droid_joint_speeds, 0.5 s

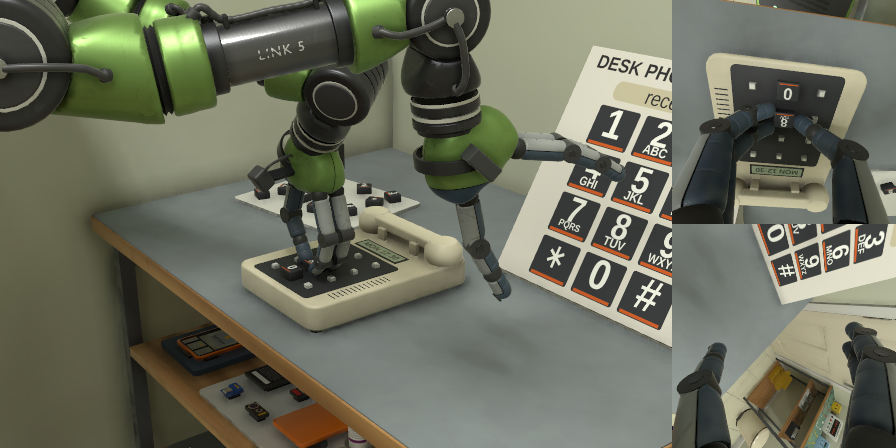R joints 10 -6 104 0 -91 0, 534 -300 1011, 72 -12 -68, 67 -12 73, 126, tips 0 -75 146, 12 74 147, -12 74 147. L joints -40 14 63 -24 -110 -39, 414 -6 893, 0 0 -100, -21 98 0, 19, tips 0 19 145, 12 -18 146, -12 -17 146. Torso joints 837. Base. Camera 23 -1002 1339, 36 86 -35, 92 -40 -3

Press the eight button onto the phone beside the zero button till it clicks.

[0.00, -0.01, 0.01, 0.00, 0.00, 0.00, 0.00, 0.000, 0.000, 0.000, 0.000, 0.000, 0.000, 0.000, 0.000, 0.000, 0.03, -0.23, 0.49, -0.03, -0.02, -0.02, 0.81, 0.000, 0.002, -0.001, 0.000, -0.005, 0.001, 0.000, -0.004, 0.001, 0.001, 0.000, 0.000, 0.000]
